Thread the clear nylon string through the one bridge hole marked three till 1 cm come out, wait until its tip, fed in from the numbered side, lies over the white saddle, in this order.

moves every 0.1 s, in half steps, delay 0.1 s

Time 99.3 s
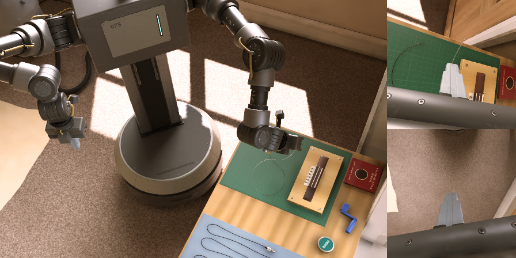C557 R368821449500600500600500495000e312731466 L548870469550579535583469454000e519777491

hold
hold
hold
hold
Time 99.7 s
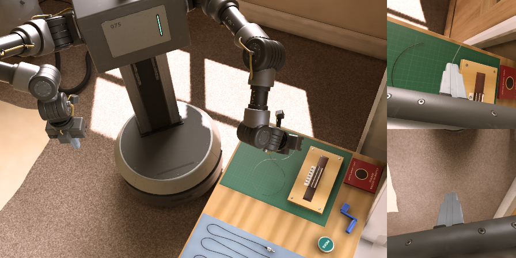C557 R368821449500600500600500495000e312731466 L548870469550579535583469454000e519777491

hold
hold
hold
hold
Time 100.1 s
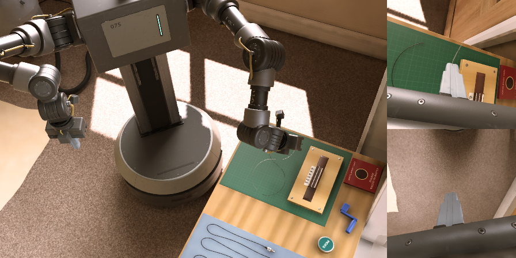C557 R368821449500600500600500495000e312731466 L548870469550579535583469454000e519777491

L500500500500500500522
hold
hold
hold
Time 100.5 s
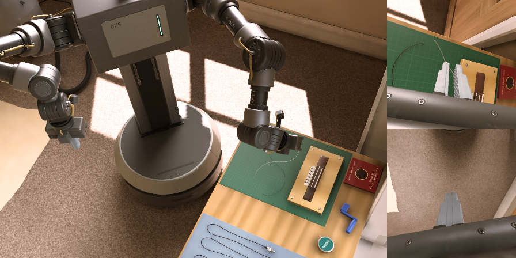C557 R368821449500600500600500495000e312731466 L548870469550579535583469454015e519777490

hold
hold
hold
hold
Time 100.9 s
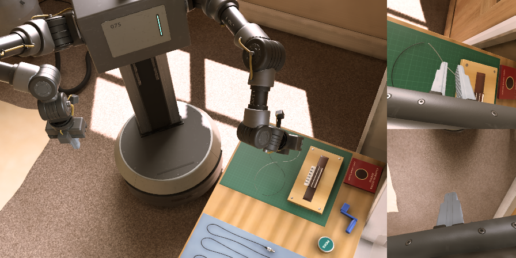C557 R368821449500600500600500495000e312731466 L548870469550579535583469454016e519777490

hold
hold
hold
hold
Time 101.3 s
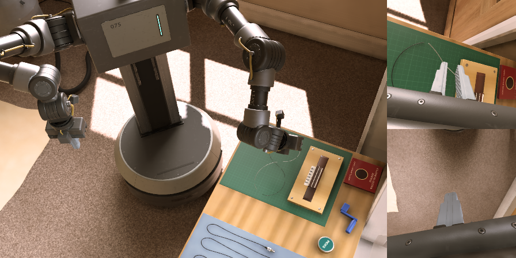C557 R368821449500600500600500495000e312731466 L548870469550579535583469454016e519777490

hold
hold
hold
hold
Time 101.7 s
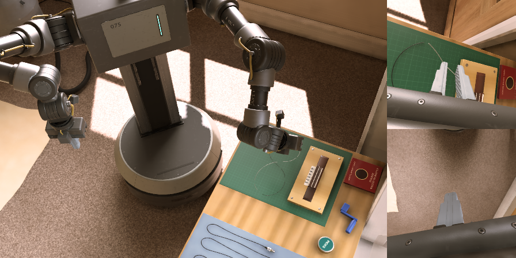C557 R368821449500600500600500495000e312731466 L548870469550579535583469454016e519777490

hold
hold
hold
hold
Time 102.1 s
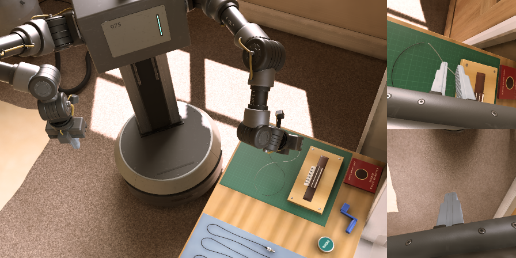C557 R368821449500600500600500495000e312731466 L548870469550579535583469454016e519777490

hold
hold
hold
hold
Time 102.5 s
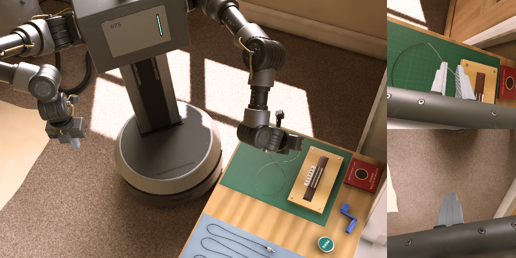C557 R368821449500600500600500495000e312731466 L548870469550579535583469454016e519777490

hold
hold
hold
hold
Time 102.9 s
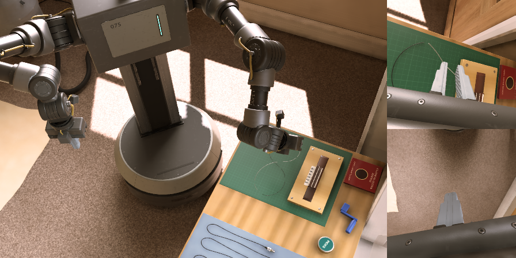C557 R368821449500600500600500495000e312731466 L548870469550579535583469454016e519777490

hold
hold
hold
hold
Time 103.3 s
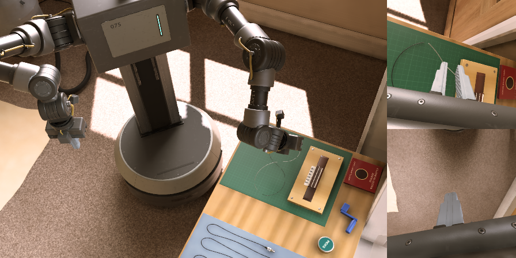C557 R368821449500600500600500495000e312731466 L548870469550579535583469454016e519777490

hold
hold
hold
hold
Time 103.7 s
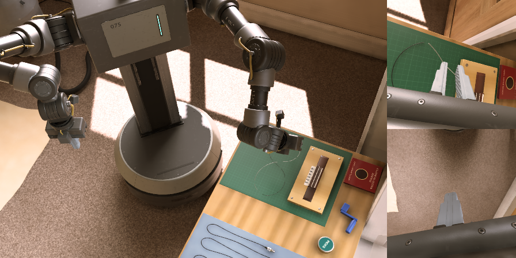C557 R368821449500600500600500495000e312731466 L548870469550579535583469454016e519777490

hold
hold
hold
hold
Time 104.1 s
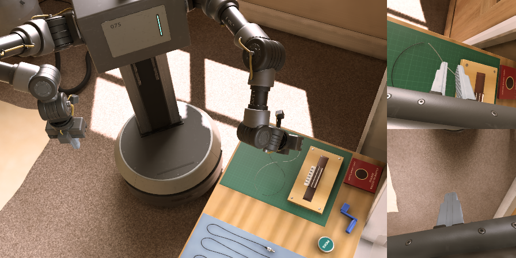C557 R368821449500600500600500495000e312731466 L548870469550579535583469454016e519777490

hold
hold
hold
hold
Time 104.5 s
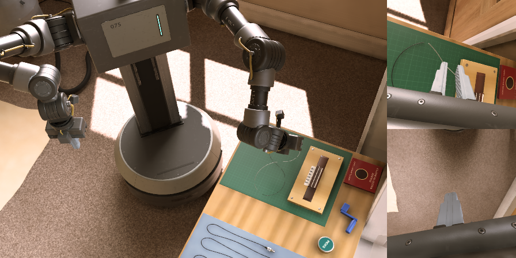C557 R368821449500600500600500495000e312731466 L548870469550579535583469454016e519777490

hold
hold
hold
hold
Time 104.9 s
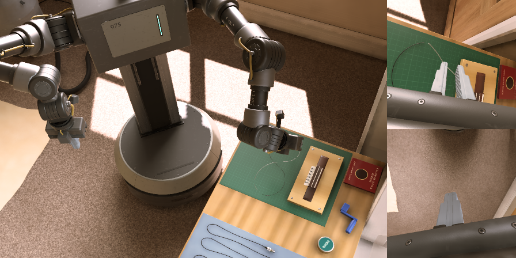C557 R368821449500600500600500495000e312731466 L548870469550579535583469454016e519777490

hold
hold
hold
hold
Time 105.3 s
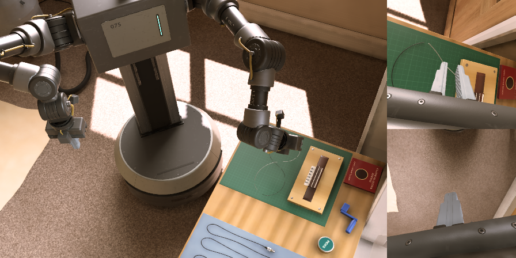C557 R368821449500600500600500495000e312731466 L548870469550579535583469454016e519777490

hold
hold
L500498500500500500492
hold
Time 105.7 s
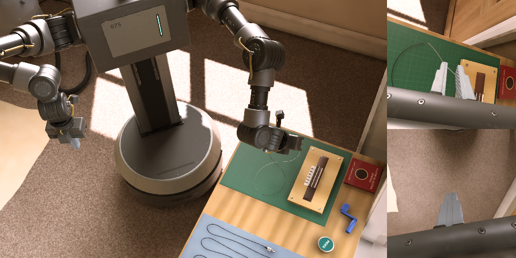C557 R368821449500600500600500495000e312731466 L548870469550579535583469454016e519777490

hold
L501500502500500500504
hold
hold
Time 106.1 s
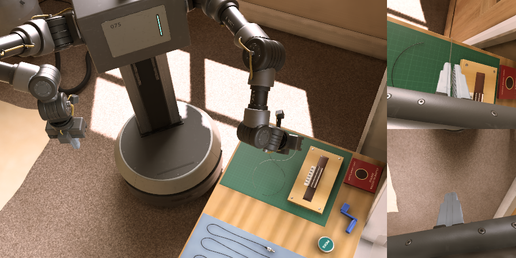C557 R368821449500600500600500495000e312731466 L548870469550579535583469454005e519777491

hold
hold
hold
L500500500500500500515
hold
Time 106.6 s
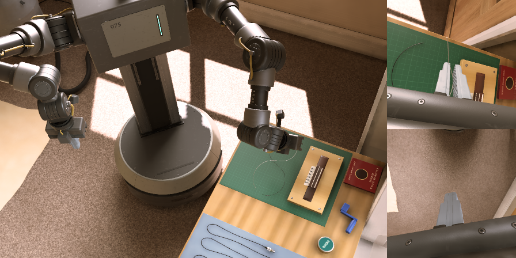C557 R368821449500600500600500495000e312731466 L548870469550579535583469454013e519777491

hold
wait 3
L500500500500500500487
hold
hold
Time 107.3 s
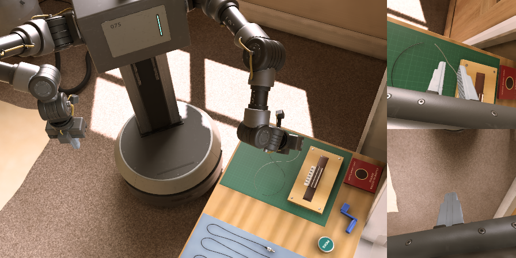C557 R368821449500600500600500495000e312731466 L548870469550579535583469454015e519777491

L500500500500500500497
hold
L500500500500500500507
hold
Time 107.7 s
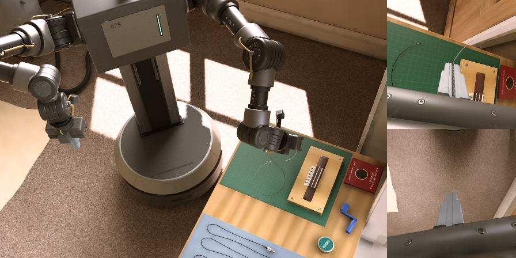C557 R368821449500600500600500495000e312731466 L548870469550579535583469454002e519777491

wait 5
L500500500500500500497
hold
hold
hold
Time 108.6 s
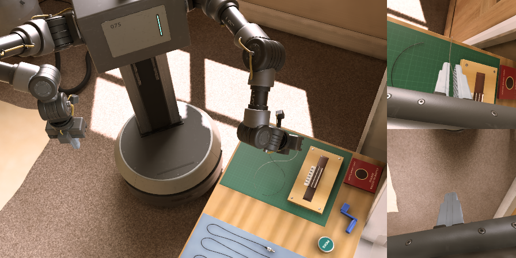C557 R368821449500600500600500495000e312731466 L548870469550579535583469454009e519777490

hold
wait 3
L500498500500500500521
hold
hold
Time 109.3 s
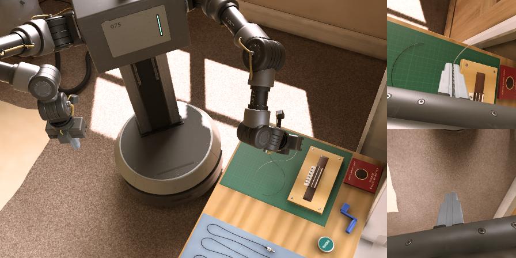C557 R368821449500600500600500495000e312731466 L548870469550579535583469454006e519777490

hold
L501502504
L503502508499500503500
L505504513
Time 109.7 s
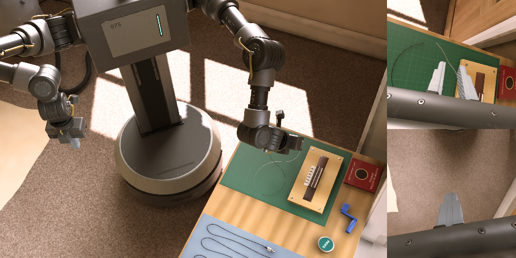C557 R368821449500600500600500495000e312731466 L548870469550579535583469454022e519777490

L508506518498500505500
L510512524496500512500
L514514527490502520500
L513516525488502527500
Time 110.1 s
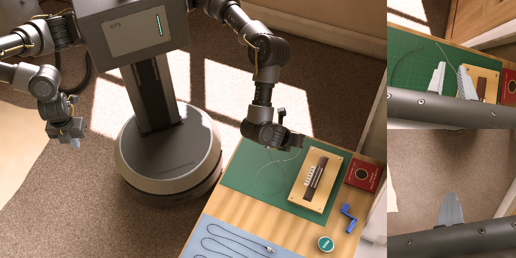C557 R368821449500600500600500495000e312731466 L550872472547582534584471454022e524775494

L512516523487502530500
L508518518488502532500
L507516514486502532500e571502565
L508516512486502532500e566512564
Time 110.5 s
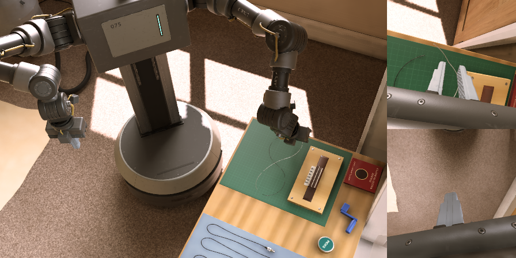C557 R368821449500600500600500495000e312731466 L552875476531591526588483455022e538773504

L511516509487502530500e559516562
L513518506489502525500e547522551
L515518501492502520500e534526539
L516514497494500513500
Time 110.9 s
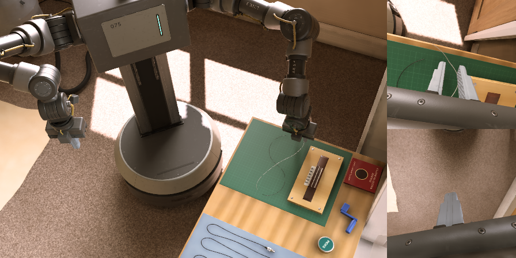C557 R368821449500600500600500495000e312731466 L554878478513598518589497454022e549775516

L515510495
L511506496
L509502495
L508500497
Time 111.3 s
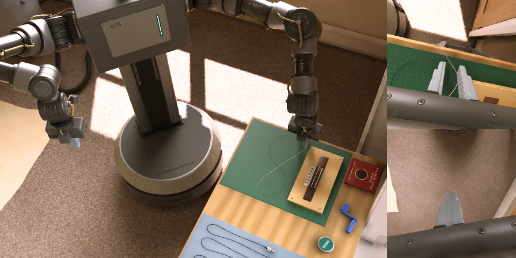C557 R368821449500600500600500495000e312731466 L556880477507599515589500454022e552778518

hold
L502500499
L500500500
hold
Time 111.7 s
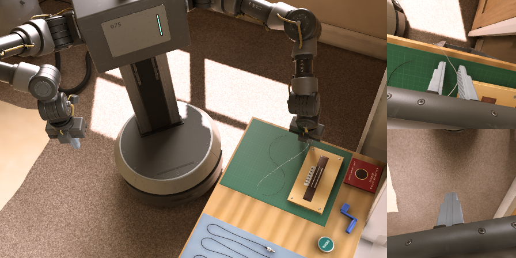C557 R368821449500600500600500495000e312731466 L557880477507599515589500454022e551778518

L500500500
L503502497
L506502494
L506504494
L504502494
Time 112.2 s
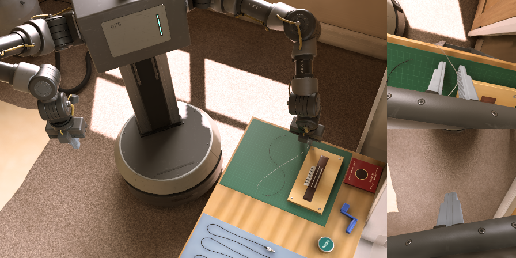C557 R368821449500600500600500495000e312731466 L558881476508599515589500454022e551779517

L504502494e501512497
L505500496e503514501
L506500498e503512501
L508500497
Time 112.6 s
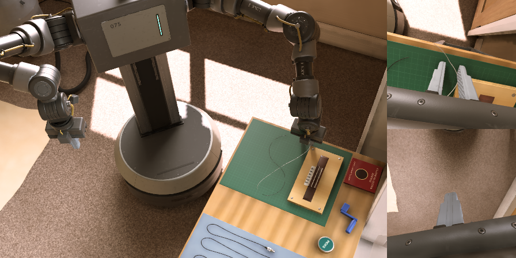C557 R368821449500600500600500495000e312731466 L559881475507599515589500454022e551781517

L506500498
L505500496
L505500496
hold
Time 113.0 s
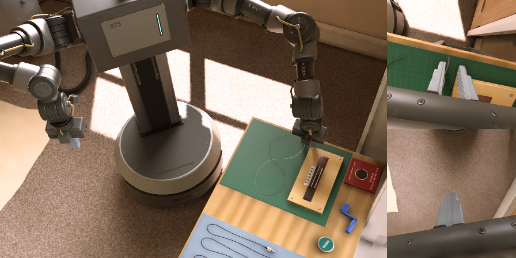C557 R368821449500600500600500495000e312731466 L560881475507599515589500454022e550781517

L502500499
hold
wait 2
L499492503
L496486506
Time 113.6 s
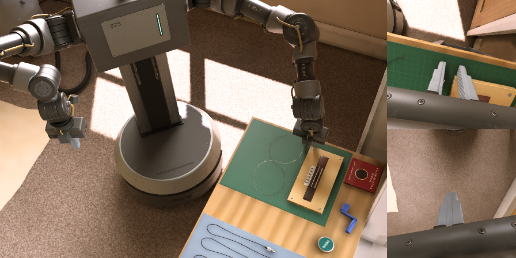C557 R368821449500600500600500495000e312730466 L560881474508599515589500454022e550781516

L492476509
L489470510502498499500
L484460510502496499500
L482454508502496499500
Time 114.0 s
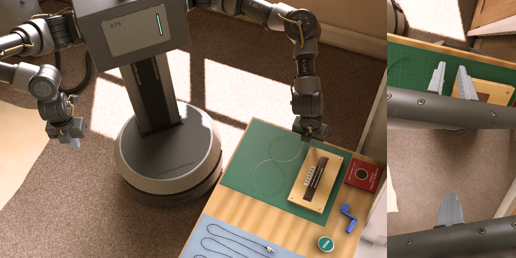C557 R368821449500600500600500495000e312730466 L559877476508599515589500455022e551779518

L479450507502494499500
L476446504504494499500
L473446503504494499500e490454495
L474446498504494499500e487452494
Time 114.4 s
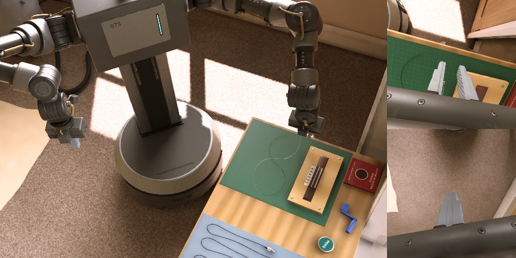C557 R368821449500600500600500495000e312730466 L555868477508598517591500458022e552773520

L475448494e485452493
L471450491502496499500e481456488
L475458489e478456486
L480466490
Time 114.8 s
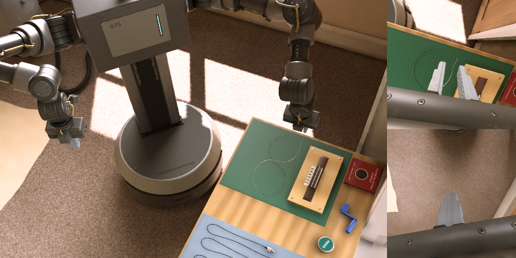C557 R368821449500600500600500495000e312731466 L550858476508598518592500460022e549764518

L484474491
L489484493502498499500
L494490496
hold
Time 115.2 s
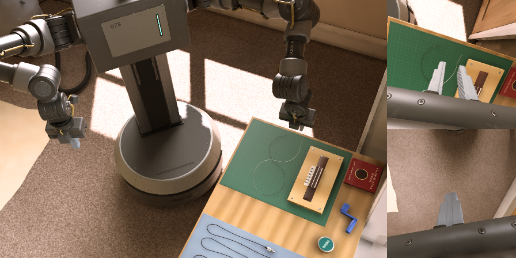C557 R368821449500600500600500495000e312731466 L547852474508598519592500461022e547760516

hold
hold
L498508494501500497500
L497518486502502493500
L497532478506502487500
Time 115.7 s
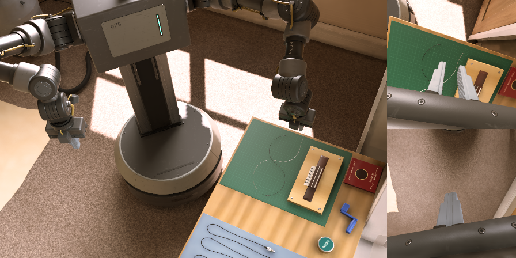C557 R368821449500600500600500495000e312731466 L547852474509598520592499462022e546760515

L497540472509502482500
L498550469511504475500
L500554470512504473500
L504556475513504470500
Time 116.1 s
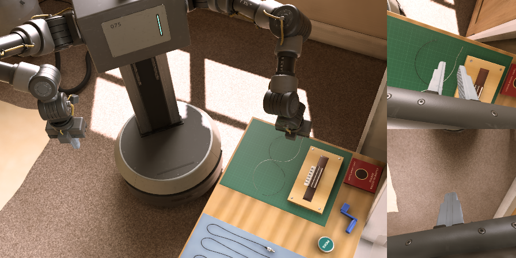C557 R368821449500600500600500495000e312731466 L546860469519595524591492460022e538765505

L507556483514504468500
L509548490513506470500
L510540499510506473500
L511528502
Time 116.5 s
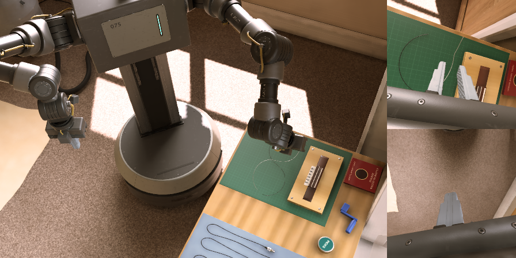C557 R368821449500600500600500495000e312731466 L547870465538587532587478456022e524777493

L508522506502500493500
L508512504
hold
hold
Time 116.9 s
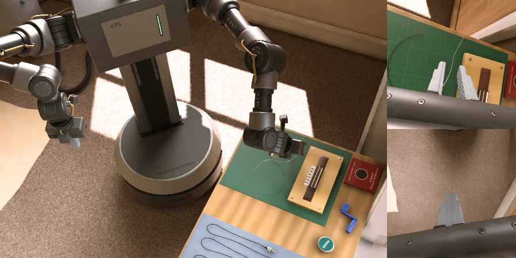C557 R368821449500600500600500495000e312731466 L549875466544583534585473455022e520782491

hold
hold
L500498500500500500487
hold
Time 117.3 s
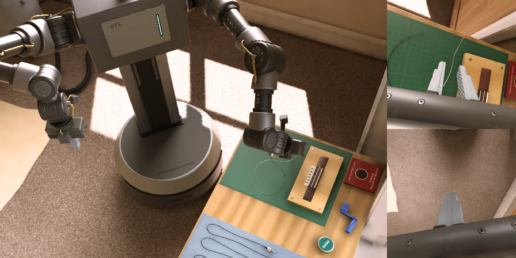C557 R368821449500600500600500495000e312731466 L549875466544583534585473455022e520782491

hold
hold
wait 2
L503504503500500500513
L506510504
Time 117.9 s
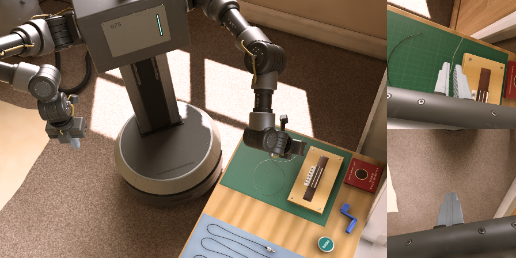C557 R368821449500600500600500495000e312731466 L549875466544583534585473455009e520782491

L508514506
L508514506
L508512506
L506510504
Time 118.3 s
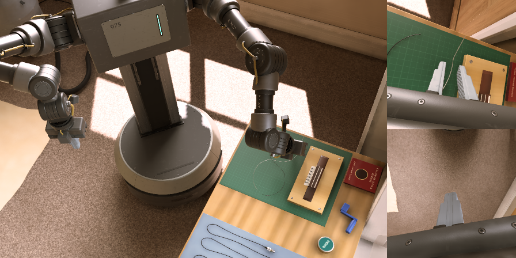C557 R368821449500600500600500495000e312731466 L551877467544583534585473455022e521783491

hold
hold
hold
L500500500500500500487
hold
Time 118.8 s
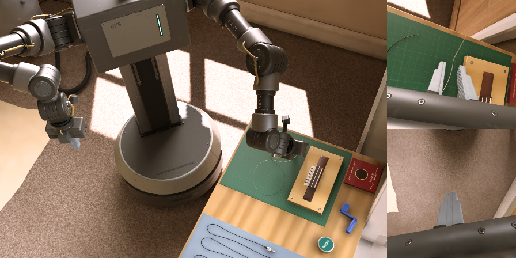C557 R368821449500600500600500495000e312731466 L551878467544583534585473455022e521784492

hold
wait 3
L500500500500500500514
hold
hold
